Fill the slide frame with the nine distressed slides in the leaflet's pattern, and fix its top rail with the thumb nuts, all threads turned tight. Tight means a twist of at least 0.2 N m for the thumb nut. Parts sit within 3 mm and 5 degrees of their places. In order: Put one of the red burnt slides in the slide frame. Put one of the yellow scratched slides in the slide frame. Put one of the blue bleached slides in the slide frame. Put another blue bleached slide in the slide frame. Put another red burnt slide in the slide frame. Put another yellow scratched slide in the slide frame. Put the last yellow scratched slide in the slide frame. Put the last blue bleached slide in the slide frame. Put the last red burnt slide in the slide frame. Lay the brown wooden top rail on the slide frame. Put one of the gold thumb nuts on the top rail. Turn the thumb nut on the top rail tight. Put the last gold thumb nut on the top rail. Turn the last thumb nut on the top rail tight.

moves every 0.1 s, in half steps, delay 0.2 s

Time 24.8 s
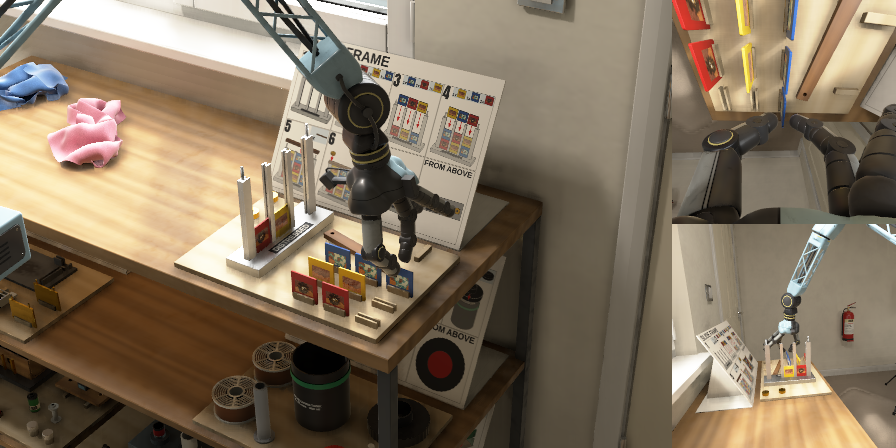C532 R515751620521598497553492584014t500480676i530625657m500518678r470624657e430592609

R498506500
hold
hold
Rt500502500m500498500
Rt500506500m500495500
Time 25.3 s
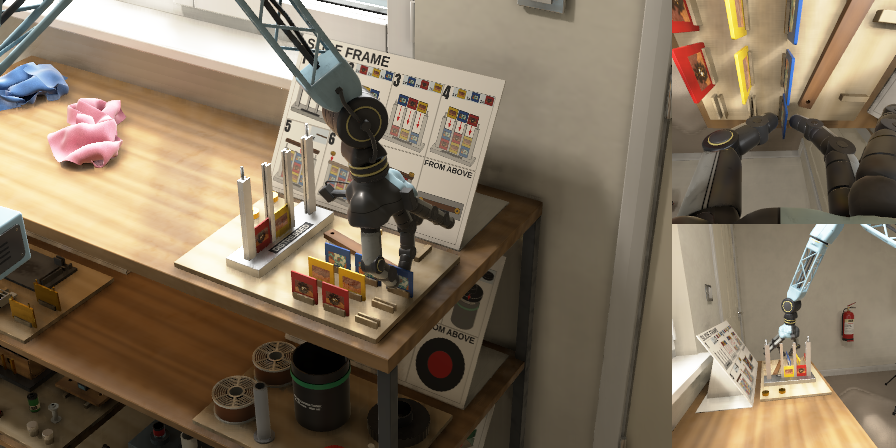C532 R514754620521598496552492585014t500480676i530625657m500518678r470624657e431594611

R500500500500502500500m500495500
Rt500506500m500495500
Rt500506500m500495500
Rt500506500m500495500
R500496500t500502499m500497499
R500480500500498500500t500504498i500498502m500492496r500498502
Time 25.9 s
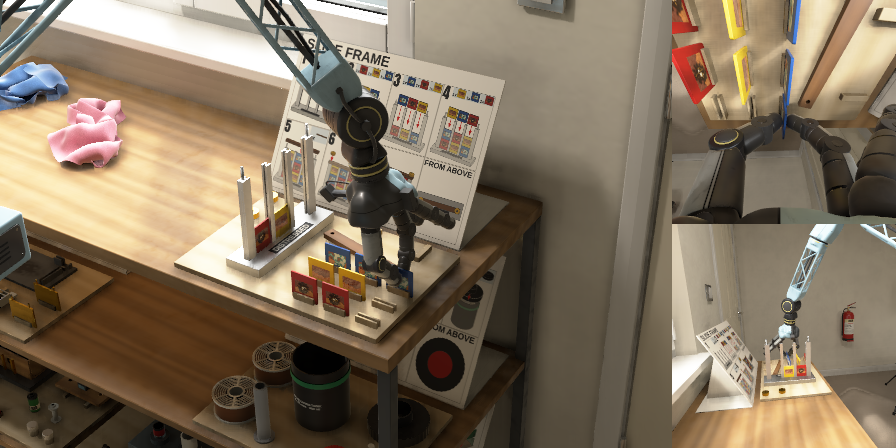C532 R514754620521598496553492584001t500487676i530625657m500511679r470624657e431594611

R498462500500496500500t500508496i500494505m500486493r500494505
R496438504500486500500t500509495i500491508m500486493r500491508
R491420509500474500500t500510496i500492507m500486494r500492507
R481412521500462500500t500509496i500492506r500492506
R470414534500454502500i500492506r500492505
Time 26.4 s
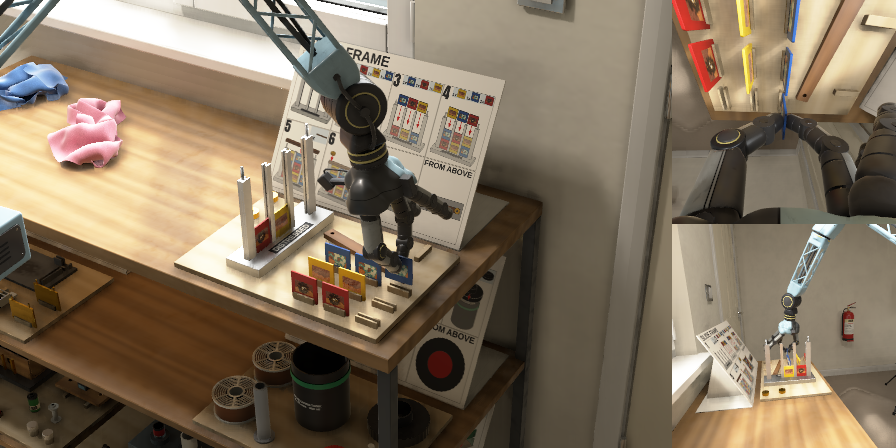C532 R514744621522598498546492588000t500488675i530618663m500509678r470618663e425586605

R461422548500448502500
R455434555500444502500
R448446561500440502500
R446454567500438502500i500499500r500504497
R444462569500438502500
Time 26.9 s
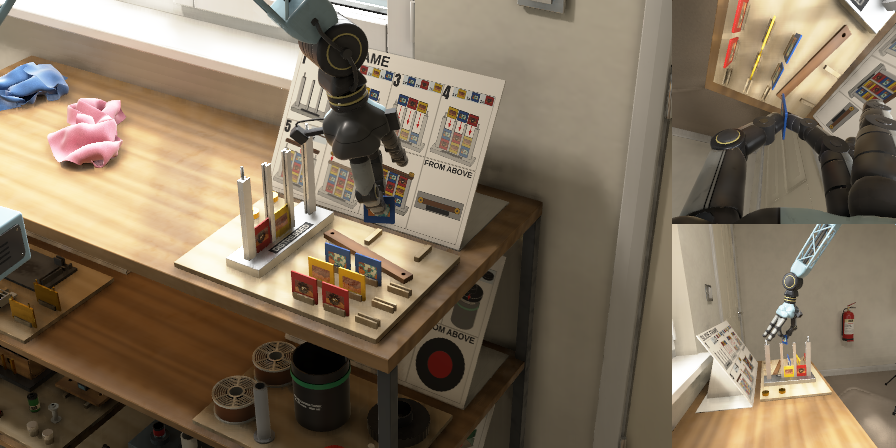C532 R504723632520598507501492600000t500489675i530609670m500509678r470603673e413574594

R444466571502438500500
R441468575502438502500i500495503
R439466574500440502500i500493504
R439466574500444502500
R439468574502450502500
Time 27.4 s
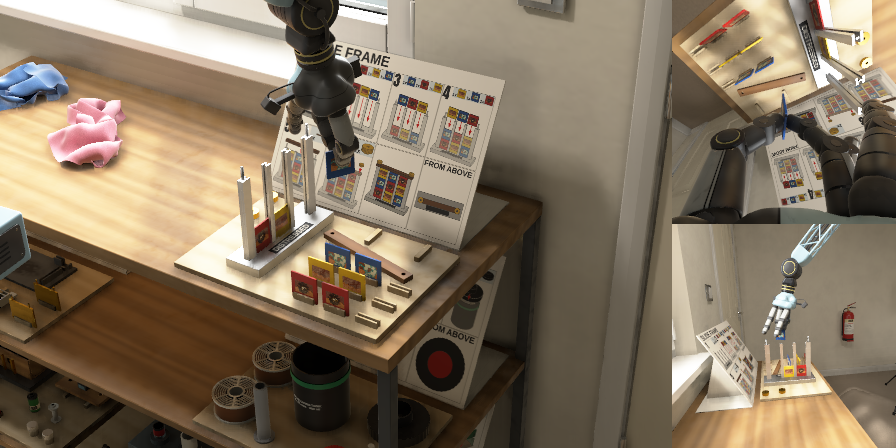C532 R489713651513598517446492584000t500489675i530605672m500509678r470602674e408570588

R446476569502458502500i500497501
R452486561500468502500
R469506540500480502500i500497501
R485520519502490500500i500496501
R496520506
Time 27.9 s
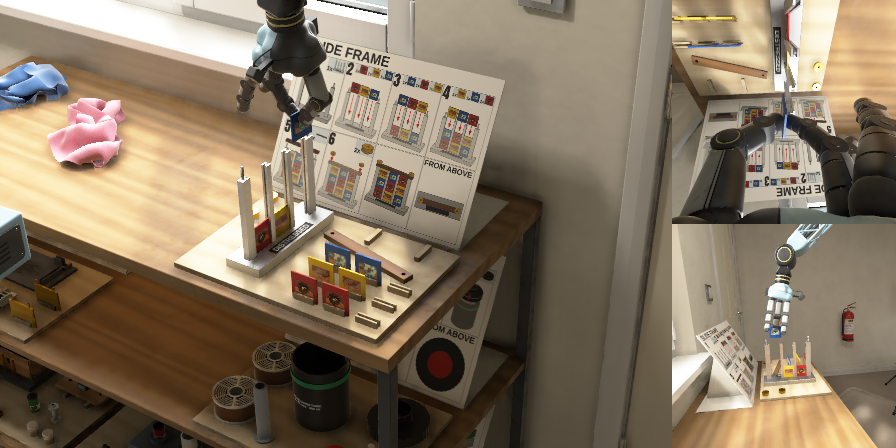C532 R475706669505598520418492557000t500489675i530598675m500509678r470602674e408569589

R498510502
hold
hold
hold
R500500500
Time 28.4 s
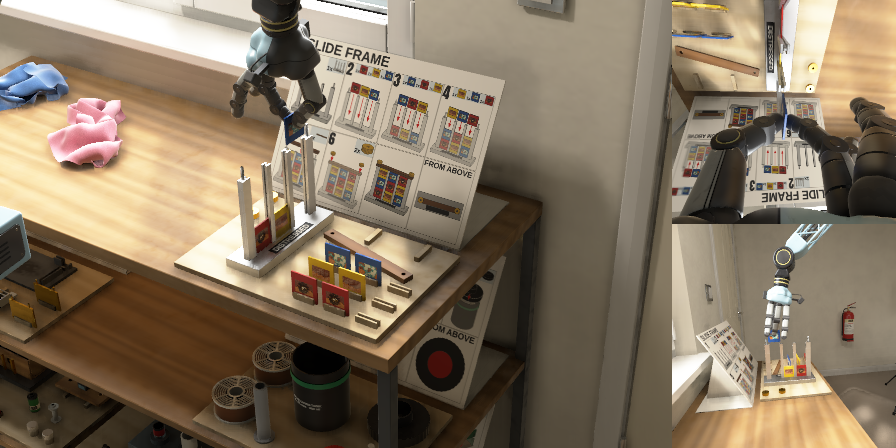C532 R474710671504598521417492555000t500489675i530594676m500509678r470602674e409570589

hold
R500504498502500502500
R500506498
R500508498
R500510498
R500518500
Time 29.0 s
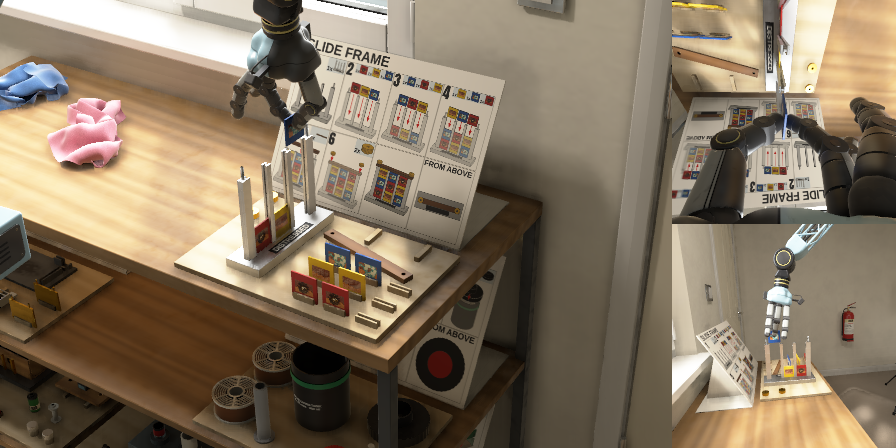C532 R474711670503598522417491555000t500489675i530594676m500509678r470602674e410571589

R500526500
R500538500
R500550500
R500564500
R500576500
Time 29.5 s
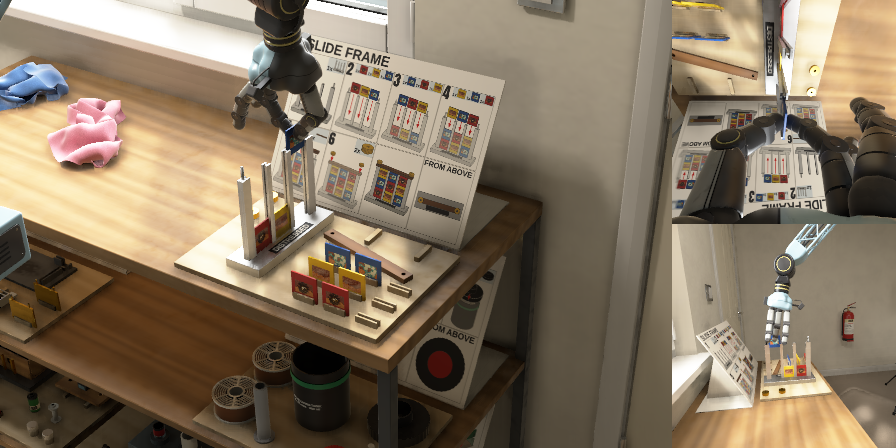C532 R474718670503598522417491554000t500489675i530594676m500509678r470602674e415574591

R500578498
R500576500
R500568498
R500556498
R500540498
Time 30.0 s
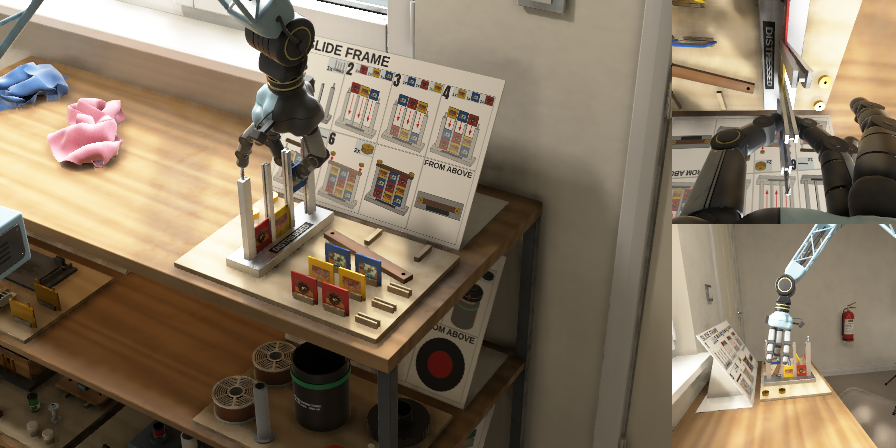C532 R474738670503598522417490554000t500489675i530594676m500510678r470602674e425584596

R500526500
R500514498
hold
hold
hold
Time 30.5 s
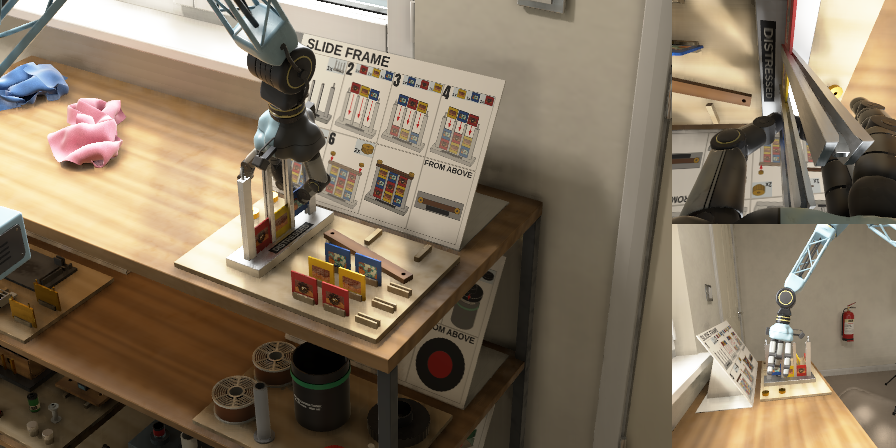C532 R474746670503597522417490554000t500489675i530594676m500510678r470602674e429588598

Rt500504498m500492497r500503498
Rt500499500m500499500r500501500
Rm500501500
hold
R500500500t500499500m500500499
Rt500498500i500502499m500501500
Rt500495500i500507497m500504500r500505497
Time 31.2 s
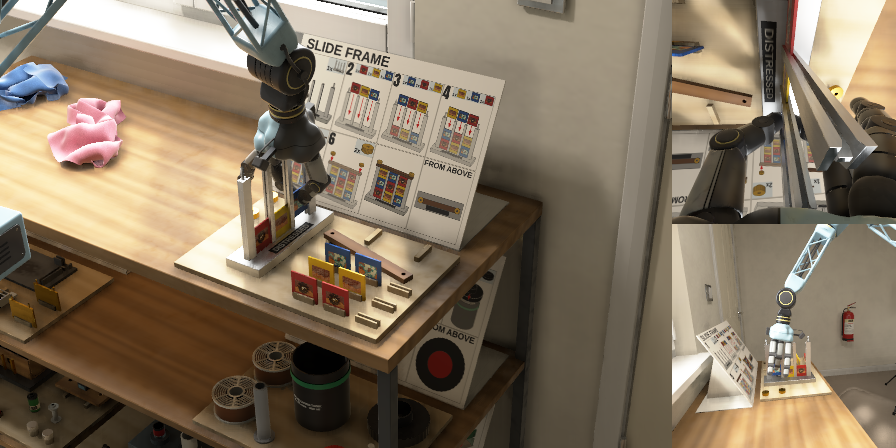C532 R474746670503597522417490554001t500487676i530594676m500512678r470602674e429587598

Rt500494500i500518490m500507500r500513491
Rt500494500i500520488m500505500r500515489
Ri500519488r500510493
Ri500513491r500511491
Ri500508494r500508493
R500486500i500503497
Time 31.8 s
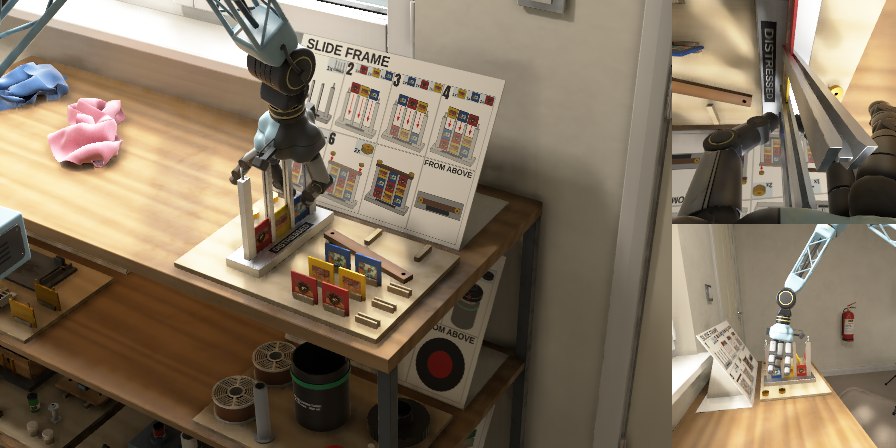C532 R474746670503597522417490554014t500480676i530619662m500518678r470617664e429587598

R500464500i500502498r500503497
R498438500
R498416500r500501499
R500400500
R500392502
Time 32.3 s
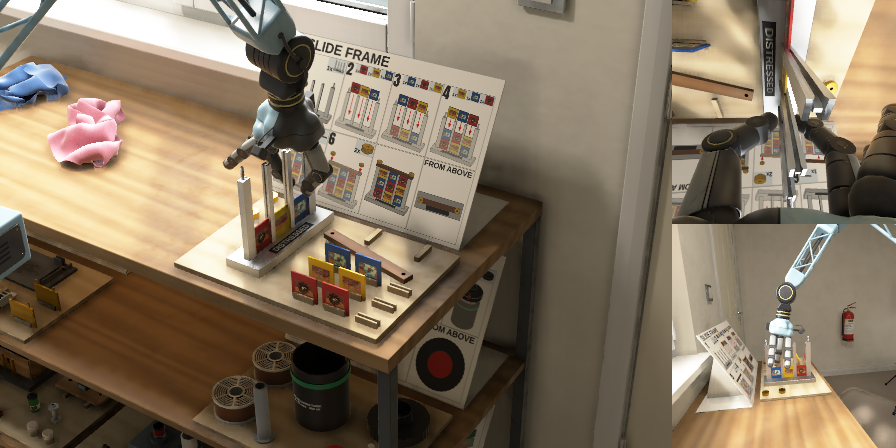C532 R474737670504597522417491555015t500480676i530624658m500518678r470624657e422581594

R511412483500510502500
R533448450498530504500
R552482429496550506500
R559502421494560508500
R555514421494564508500
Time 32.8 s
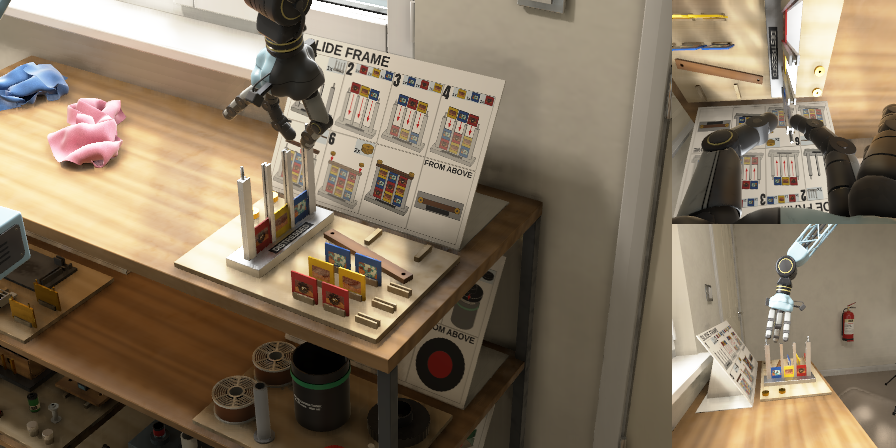C532 R478716663506598520426490567015t500480676i530624657m500518678r470624657e412572588

R551520425496566508500
R546524431496568508500
R544530435496566508500
R544540441498566508500
R542552442500566508500
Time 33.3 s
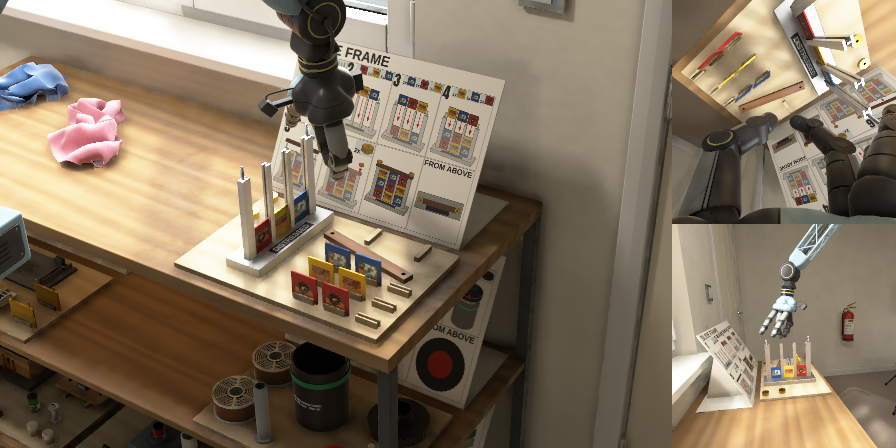C532 R492720643507599512480490597015t500480676i530624657m500518678r470624657e414574591

R535566450500564508500
R529582458500564508500
R522592471502554506500
R511594483502540504500
R502578492500524500500
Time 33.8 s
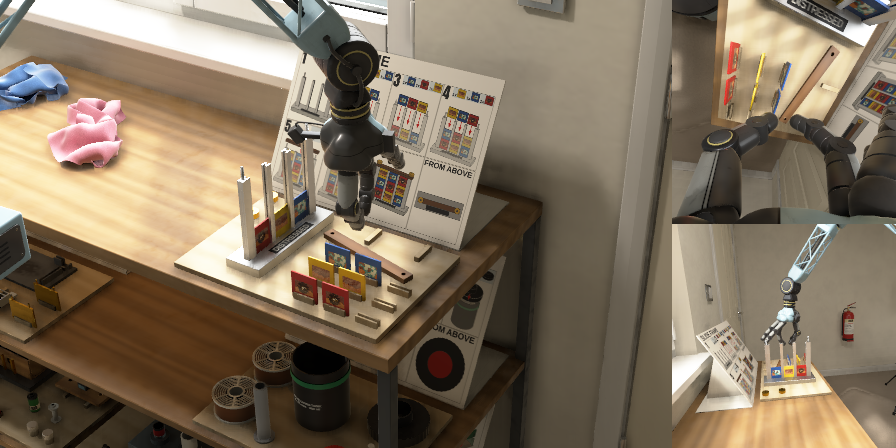C532 R502738629505600507541491591015t500480676i530624657m500518678r470624657e427585597

R500556500500510498500
R498534502
hold
R500502500
hold
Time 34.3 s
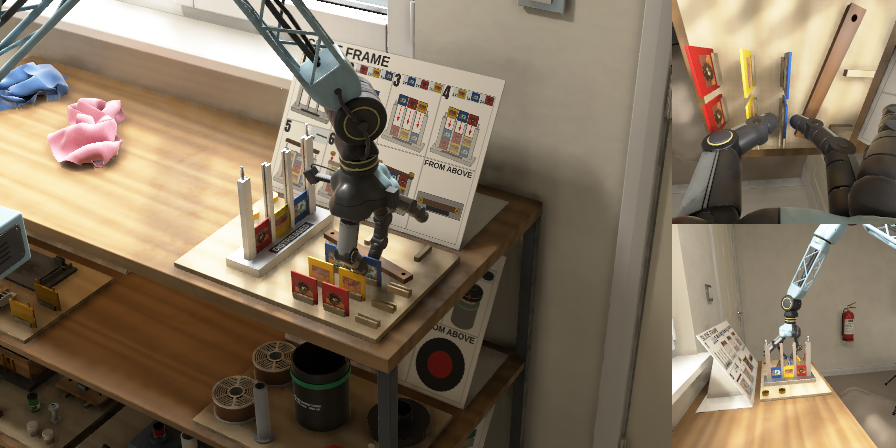C532 R503754628505600507555491583015t500480676i530624657m500518678r470624657e433593600

hold
Rt500503500m500496500
Rt500505500m500495500
Rm500495500
Rt500505500m500494500
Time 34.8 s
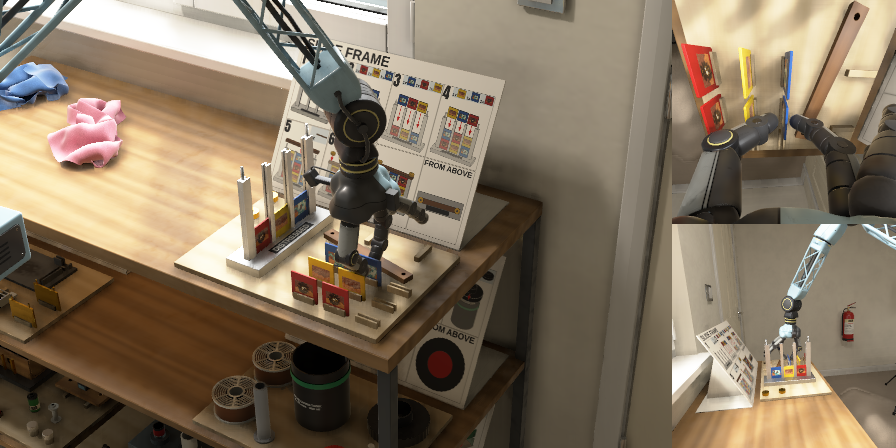C532 R503754628505600507555491583012t500481676i530624657m500516678r470624657e433593600

Rt500505500m500494500
Rm500494500
Rt500502500m500499499
Rt500503499i500499501m500494497r500499501
Rt500506497i500494505m500489494r500495505
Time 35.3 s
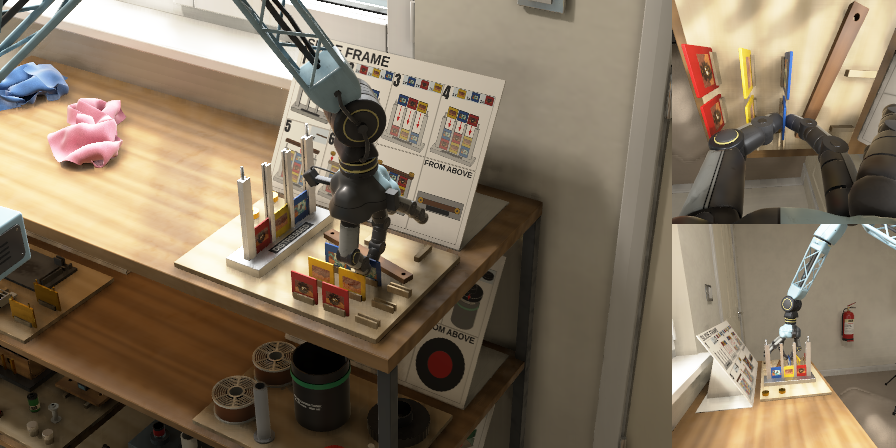C532 R503754628505600507555491583000t500486676i530624657m500510679r470624657e433593600

Rt500509496i500493506m500484493r500493506
R498488500i500492506m500485493r500492506
R498470500500498500500i500492506m500486494r500492506
R496446502500488500500i500492506r500492506
R492424504500472502500i500492505r500492505
